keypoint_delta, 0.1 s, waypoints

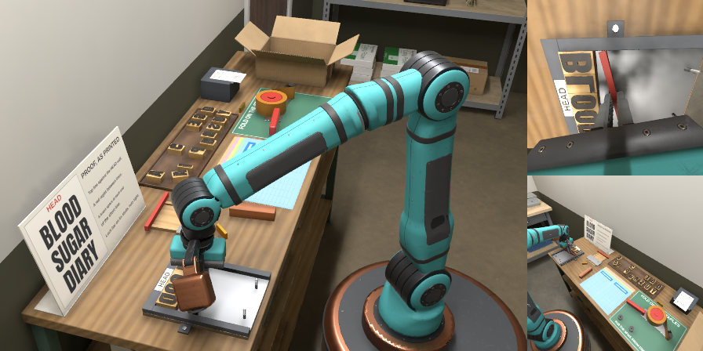R -118 911 892, 0 100 0, 100 0 -6, 9. Camera 942, 1 57 82, 100 -2 0

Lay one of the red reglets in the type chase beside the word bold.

R493503503510499504491499497
